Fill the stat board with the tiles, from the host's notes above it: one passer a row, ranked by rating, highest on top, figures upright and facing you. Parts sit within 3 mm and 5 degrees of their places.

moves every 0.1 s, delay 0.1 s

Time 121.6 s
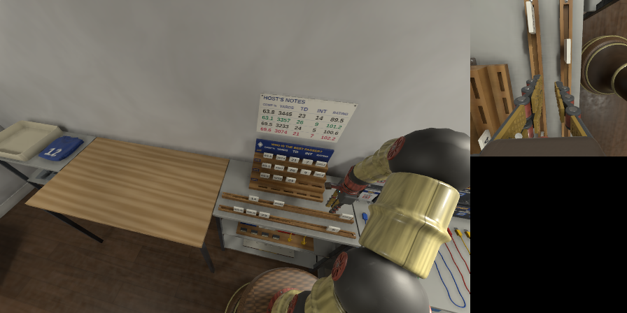C548 R617709353499600501479501402020e580557300

R520539467
R513543477
R506542487
R501535496
R499525499
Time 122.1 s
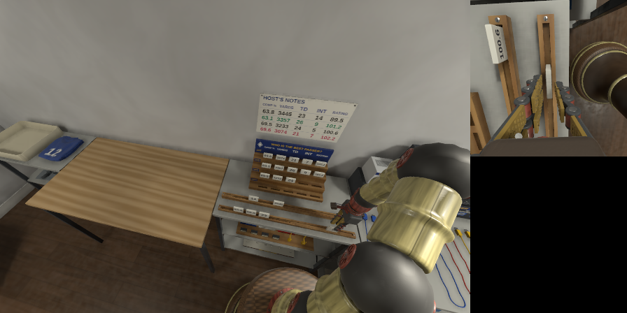C548 R625730341499600500479500402020e591567302

R499514499
R500505499500500499500
hold
R499498499
hold
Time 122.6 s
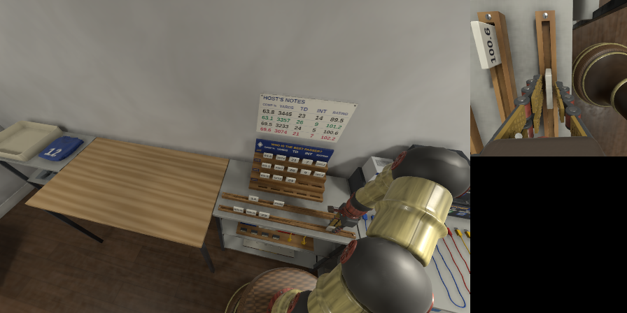C548 R625735341500600499479499402020e594573305

hold
R499498499500500500480
hold
hold
hold
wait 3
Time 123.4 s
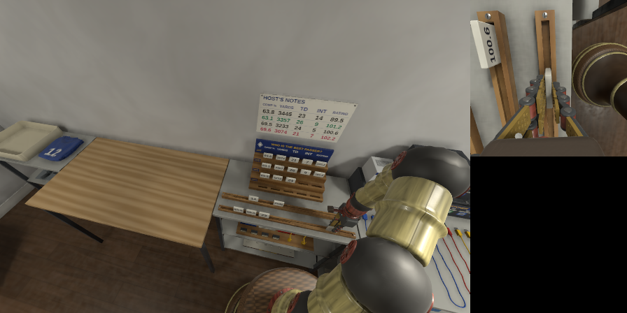C548 R625735341500600499479499402010e594572305

hold
R499496499
R499484500
R498470503
R492461516
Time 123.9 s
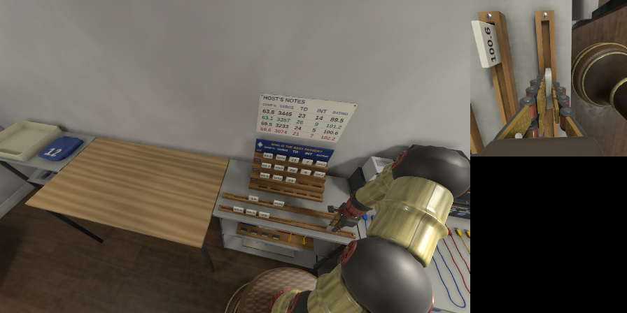C548 R625734341500600499479499402009e593571304

R485462529500500500500
R480469543
R478479550501500500500
R477487552
R477491552502500501500
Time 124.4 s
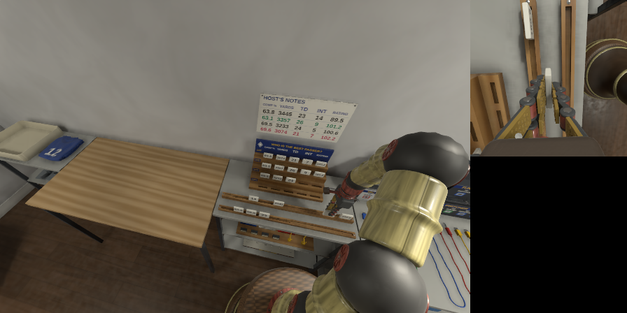C548 R618717358501600499479500402009e583563306

R477494552
R477496553
R478498554502500500500
R479500553
R482502547
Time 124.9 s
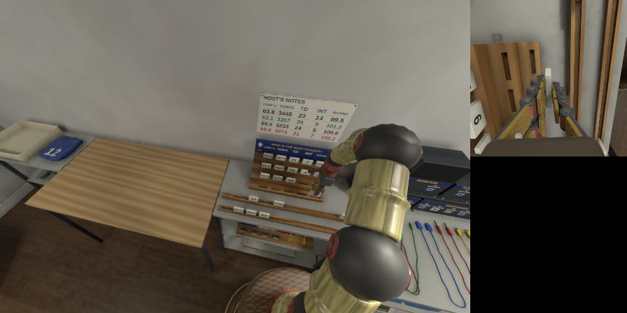C548 R606715385500600500479500402009e576569318

R486502539502500500500
R491502528
R496502519
R498501509
hold
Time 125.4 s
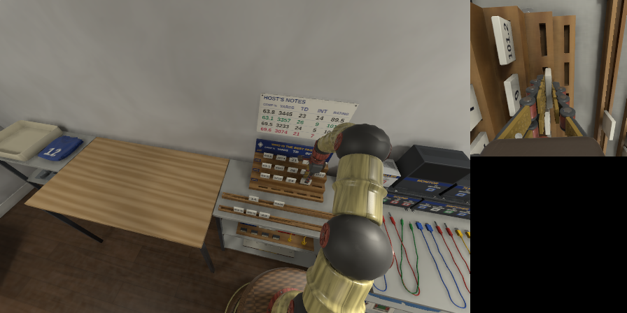C548 R600717404500600502479502402009e574578328

hold
hold
hold
R499503499
R499508499
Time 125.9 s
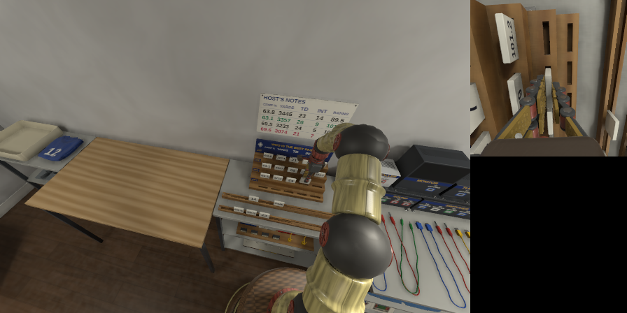C548 R599718404500600502479502402009e574578328

R499511499
R499509499
R499507499
R499505499
R500503499
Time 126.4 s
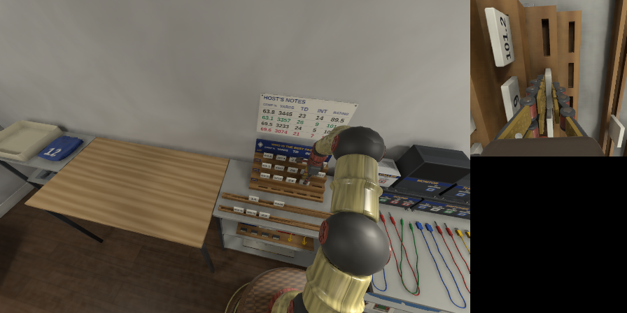C548 R599723404500600502479502402009e574581330

hold
hold
R499499499
R499499499500500500511
hold
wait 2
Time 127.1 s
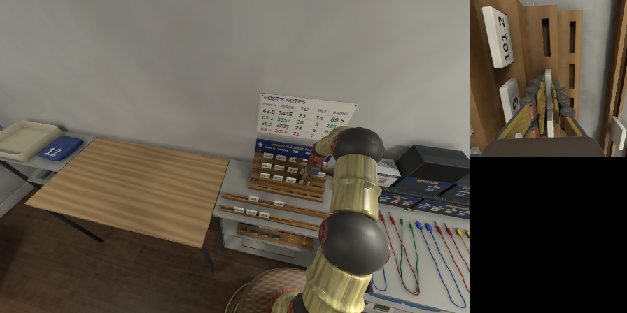C548 R599724404500600502479502402009e574582330

hold
hold
R499496499
R499485498
R501472497
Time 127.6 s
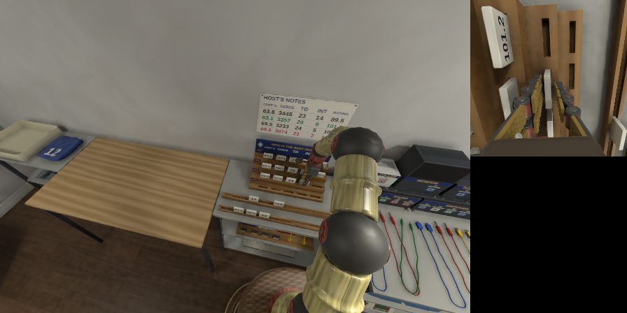C548 R599724404500600502479502402020e574581330

R509463490
R518465479
R527473469
R532482464499500500500
R535490462
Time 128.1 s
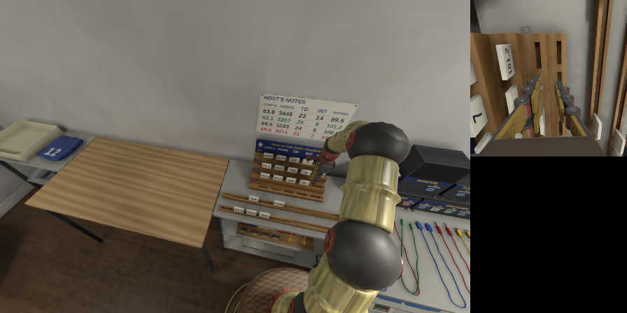C548 R608709396500600503479503402020e576571321

R535494463
R535498462498500500500
R535500462
R535504461
R534507462
